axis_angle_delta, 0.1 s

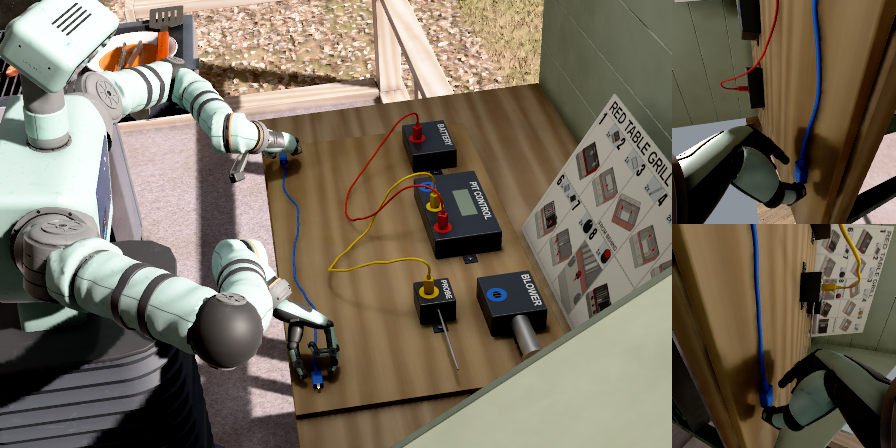R 415 -285 915, 0 -71 -71, 100 0 0, 17, tips 13 19 105, 13 60 105, 5 36 62. L 415 344 914, 1 70 -71, -100 1 0, 18, tips 13 -18 105, 13 -60 105, 6 -37 62. Base. Camera 392 -1287 1936, 6 80 -60, 99 -13 -8

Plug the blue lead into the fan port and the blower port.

right position: -0.1 0.1 -0.9; rotation: 0.93 -0.09 0.37 0.1; gripper: 1.3; thumb: 0.0 0.4 0.0; index: 0.0 -0.3 0.0; middle: 0.0 0.0 0.0
left position: 0.0 0.0 -0.9; rotation: -0.24 -0.90 -0.37 0.1; gripper: 1.4; thumb: 0.0 -0.3 0.0; index: 0.0 0.3 0.0; middle: 0.0 0.0 0.0
base: 0.0 0.0 0.0
